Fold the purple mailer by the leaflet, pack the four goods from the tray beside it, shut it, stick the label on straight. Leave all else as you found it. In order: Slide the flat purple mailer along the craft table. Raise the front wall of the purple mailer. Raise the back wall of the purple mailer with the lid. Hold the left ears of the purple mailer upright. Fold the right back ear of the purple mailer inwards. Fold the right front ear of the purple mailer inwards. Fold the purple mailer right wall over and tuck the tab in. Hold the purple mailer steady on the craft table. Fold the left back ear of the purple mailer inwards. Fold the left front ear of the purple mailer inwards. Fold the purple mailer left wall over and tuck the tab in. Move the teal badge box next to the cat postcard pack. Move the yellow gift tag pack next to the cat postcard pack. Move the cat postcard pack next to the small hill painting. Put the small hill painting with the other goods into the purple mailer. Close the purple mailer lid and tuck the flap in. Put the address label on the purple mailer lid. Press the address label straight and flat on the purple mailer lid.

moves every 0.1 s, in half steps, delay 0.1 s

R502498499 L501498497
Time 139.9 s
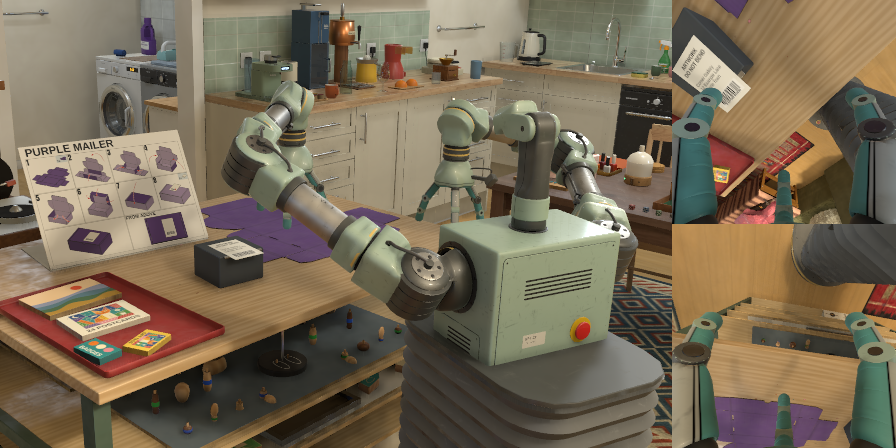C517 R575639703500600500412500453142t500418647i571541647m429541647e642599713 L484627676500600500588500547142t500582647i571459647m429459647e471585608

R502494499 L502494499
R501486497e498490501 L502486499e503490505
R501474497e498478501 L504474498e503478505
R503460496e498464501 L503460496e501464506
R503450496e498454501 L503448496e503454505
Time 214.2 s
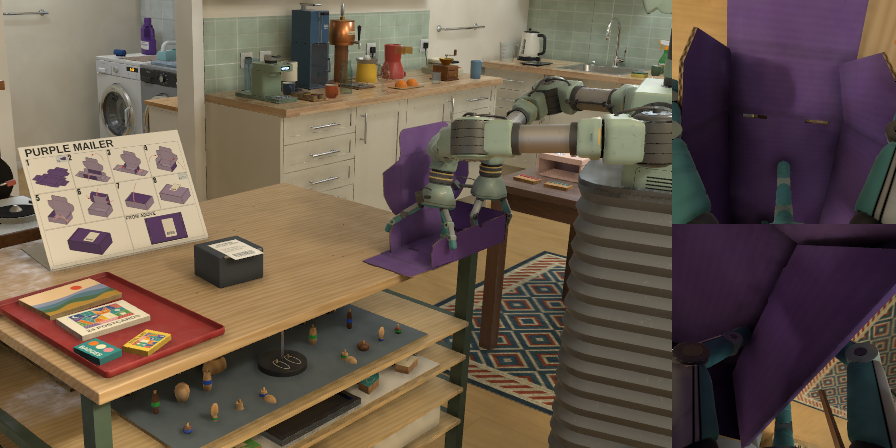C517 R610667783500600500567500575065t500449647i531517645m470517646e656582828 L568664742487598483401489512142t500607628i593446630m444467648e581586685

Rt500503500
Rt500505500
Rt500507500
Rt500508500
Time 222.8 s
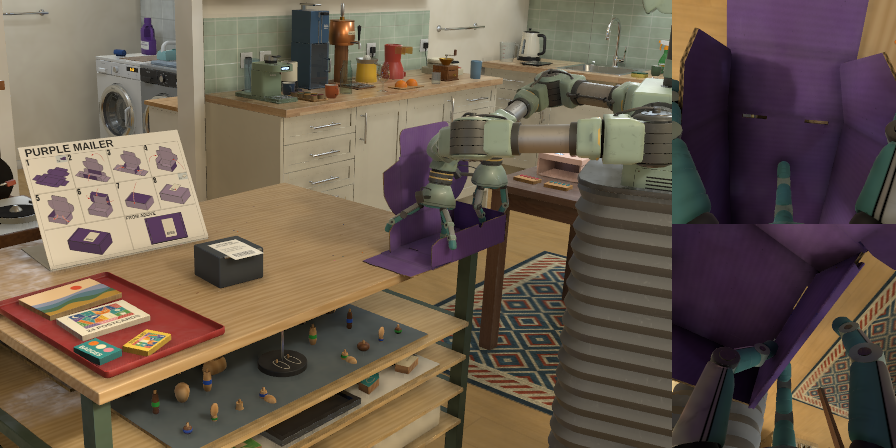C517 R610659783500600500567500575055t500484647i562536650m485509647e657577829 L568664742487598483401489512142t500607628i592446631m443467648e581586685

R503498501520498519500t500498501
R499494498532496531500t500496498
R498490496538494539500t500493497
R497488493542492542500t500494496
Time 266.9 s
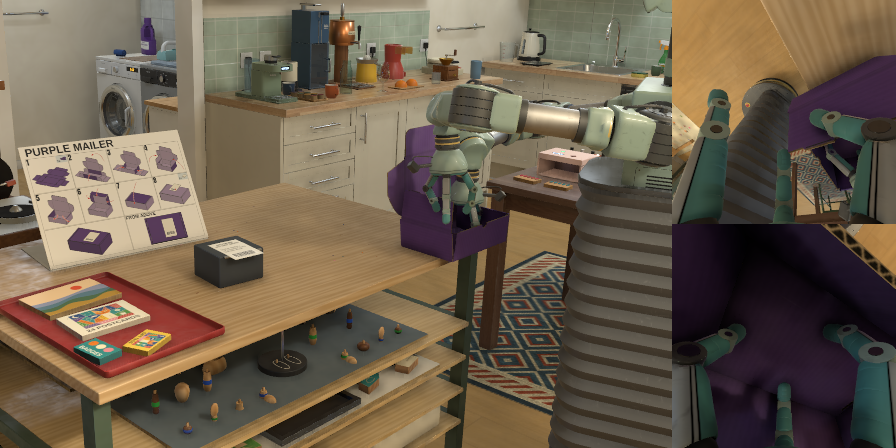C517 R593668770500600499433499426098t500444647i549529647m450529647e646598815 L577638725510599491429514569088t500540640i566462651m466480646e577566662

Rt500500499m504501501 Lt500498498
Ri492503501
R503528501502502499500 Lt500498498
Lt500499499
Rt500500501
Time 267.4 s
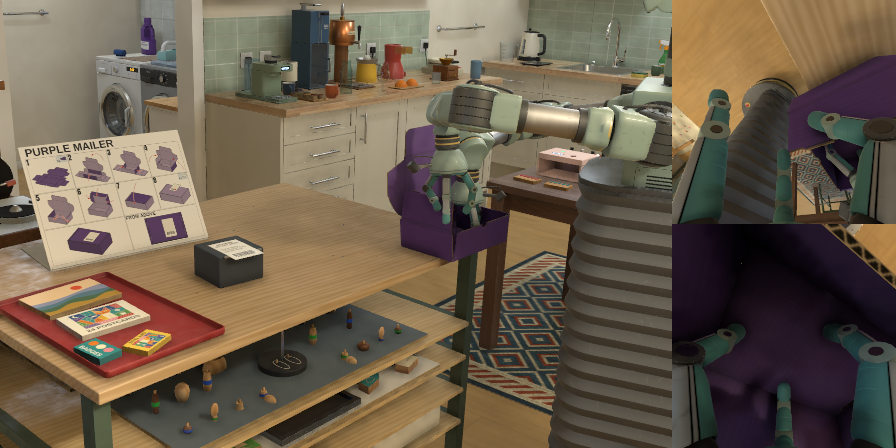C517 R593668770499600499433498426098t500443646i550528647m450528646e646598816 L577638725510599491429514569086t500537637i567461650m466480646e577566662

Rm504501501 Lt500499499
Lt500498498
Lt500501505i501499497
Lt500504510i493504496
Ri491504500
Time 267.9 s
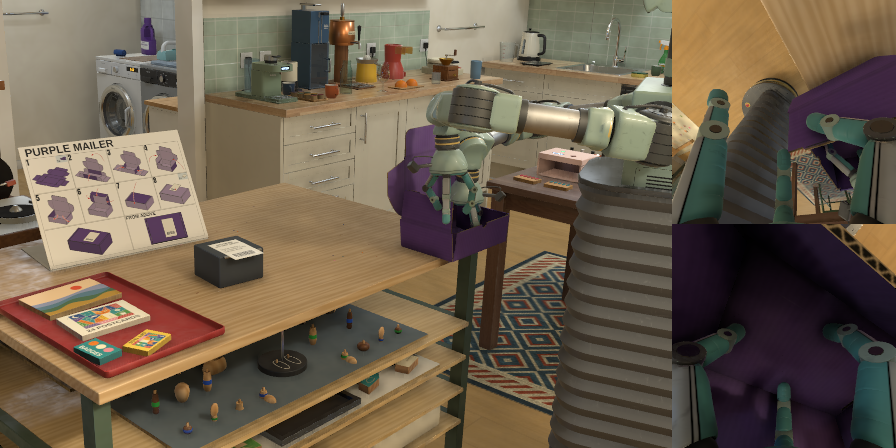C517 R593668770499600499433499426098t500443647i550528647m450529646e646598815 L577638725510599491429514569086t500536637i568461650m466480646e577566662

hold
Li493504498
Ri492504501 Li490506500
Rm504501501 Li489506500
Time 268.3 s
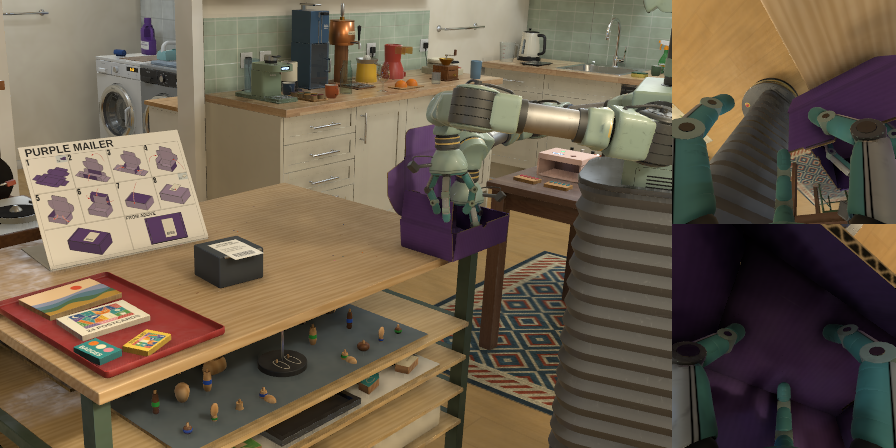C517 R593668770499600500433499426098t500443647i549529646m451528646e646598815 L577638725510599491429514569082t500540646i558466646m466480646e577566662

R505528502 Li489506500
Li489506500
Li489506500
Rt500501500 Li490506500
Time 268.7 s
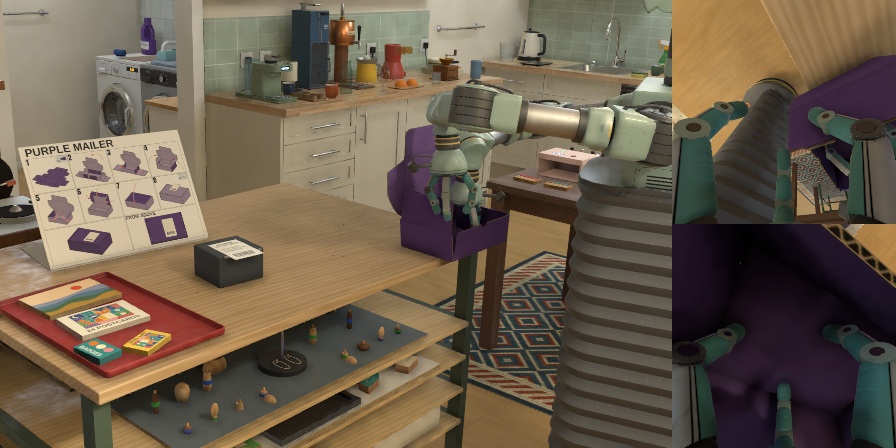C517 R593668770499600500432499426098t500443647i549529646m451528646e646598815 L577638725510599491429514569071t500540646i545474646m466480646e577566662

Ri493504502 Lt500492499i492505499m509506498
Lt500483496i483510496m521512493
Lt500501500i498501500m498499500
Lt500509501m491495502
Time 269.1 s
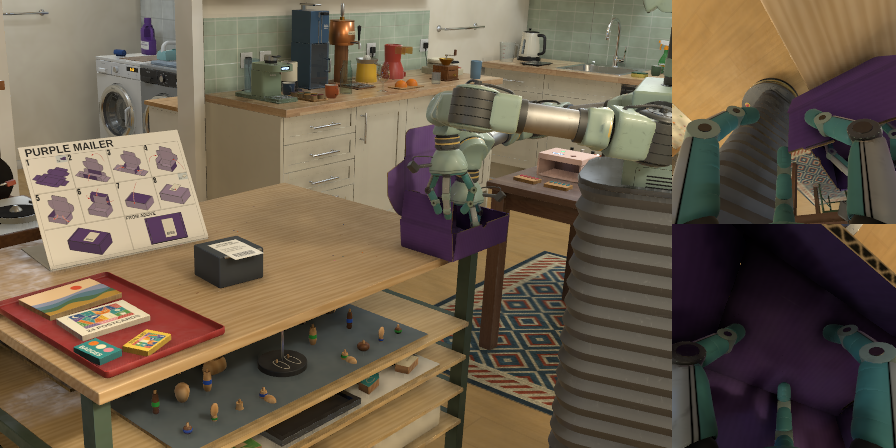C517 R593668770499600499432499426098t500443646i549529647m451529646e646598816 L577638725510599491429514569042t500529644i529483645m478488643e577566662

Ri493503501 Lt500513503
Ri494503501 Lt500508502
Lt500505501
hold
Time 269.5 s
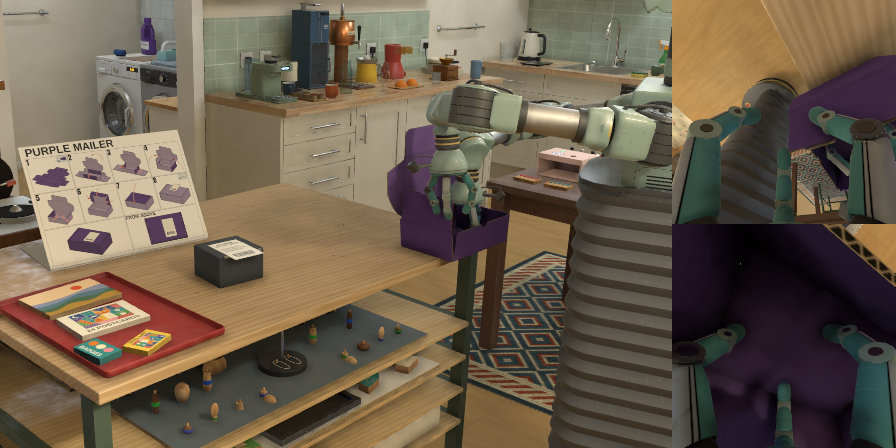C517 R593668770499600499432499426098t500443646i549529647m451529646e646598816 L577638725510599491429514569063t500541647i533481646m466481646e577566662

Lt500501500
hold
Lt500499500
Ri495503501 Lt500498499
Lt500497499
Rm504500502
L499502498501514502500t500498500
Ri495502502 L496510497504538505500t500498500
Ri495502501 L493516494510558507500
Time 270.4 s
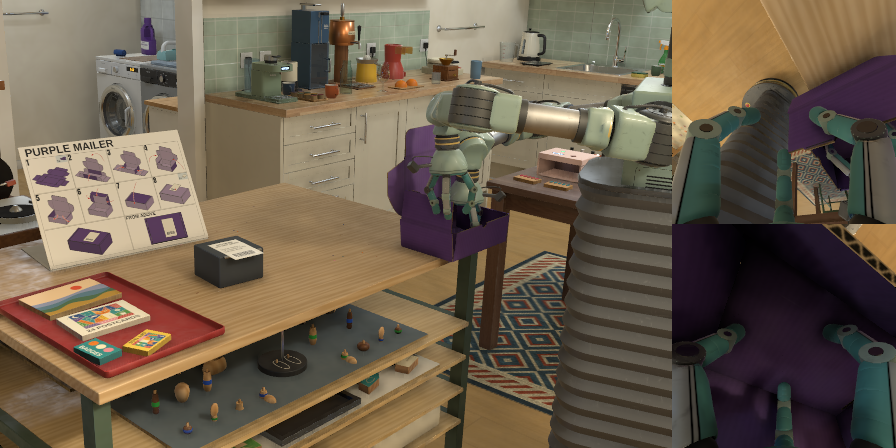C517 R593668770499600499432499426098t500443646i549529647m451529647e646598816 L577638725510599491430514570063t500541646i534480646m466481646e577566662

L490522493516568510500
L488526493523570511500t500499500
Rm503500501 L488528493527570511500
L484526494533568509500
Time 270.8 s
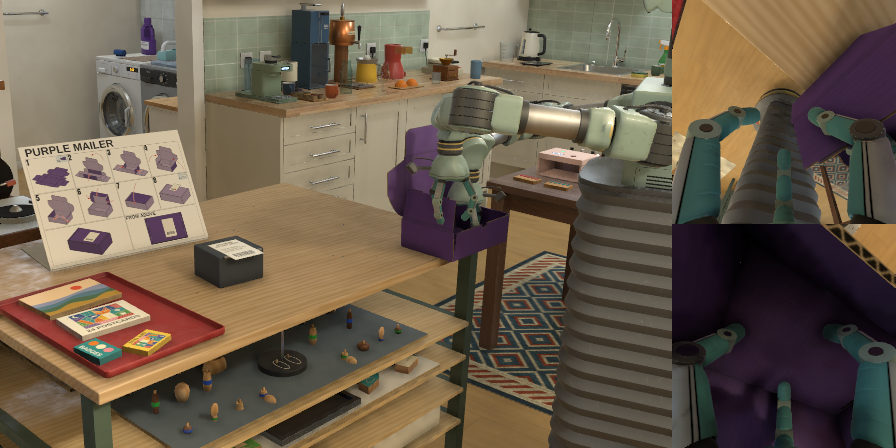C517 R593668770498600499432498426098t500443646i549529647m451529647e646598816 L575642724501600498463502593062t500539646i534480646m466481646e576567656

Ri496502502 L484522499536568507500
L483518501537568503500
Ri496502501m503501500 L483516506538568500500
L482516508536568496500
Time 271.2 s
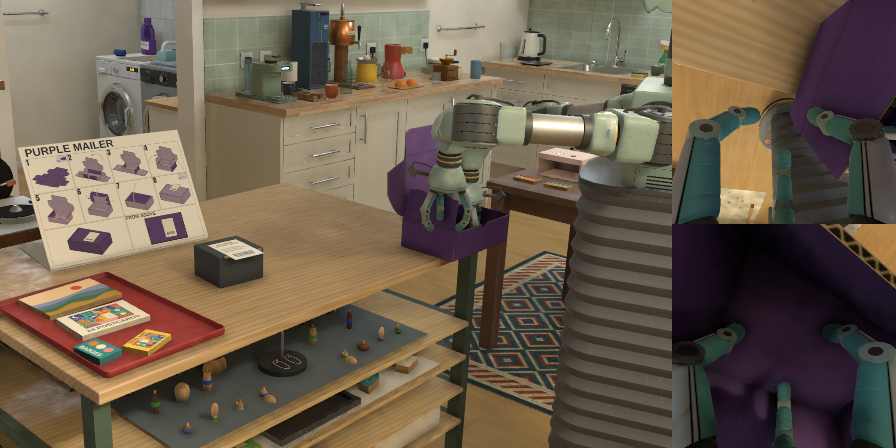C517 R592668770499600499432498426098t500443646i549528647m451528647e646598816 L573646724500599516497484599062t500538646i534480646m466481646e577572647

Rt500501501 L484518512537568494500t500502500
L484518514537568489500t500503501
L487518519535568486500
L492520526530562484500t500505501
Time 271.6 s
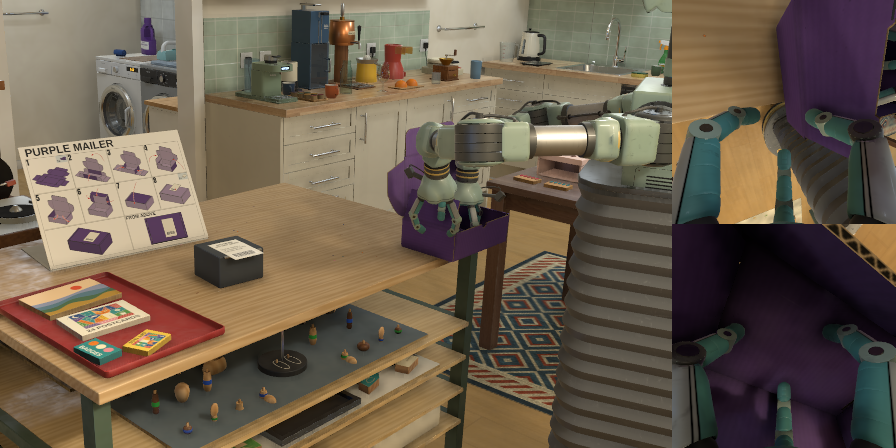C517 R592668770499600499432499426098t500442647i549528646m451528646e646598815 L570648726516592536537461584060t500536646i534480646m466481646e578581639

Rt500502500m502501501 L501520535524554485500t500506501
L512524545514540491500t500507501
Ri497503502 L522528556500524500500t500508502
L524536560483512515500t500509502
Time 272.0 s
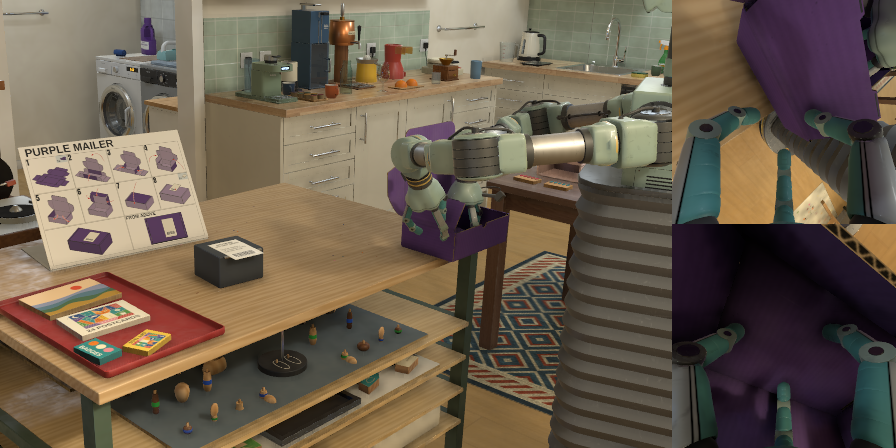C517 R592668770499600499432499426098t500442647i549528646m451528646e646598815 L569651730533585540554448566059t500535645i534480646m466481646e577586644

Rm502502501 L520546552463504530500t500508502
Ri497504501 L507552534451500545500
L493554514445498552500
Ri497503501 L485546501453498546500t500499500
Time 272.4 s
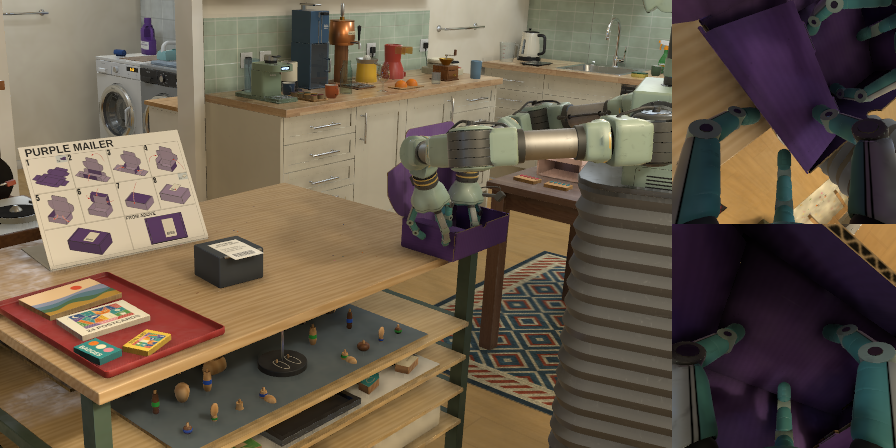C517 R593668770499600499432499426098t500443647i549529647m451529646e646598815 L572659738520596521565471571066t500545648i534480646m466481646e576582663

L487530495470500530500t500497500
Lt500495500
Rm502500501 Lt500494499
Ri498502501 L496500497t500494499
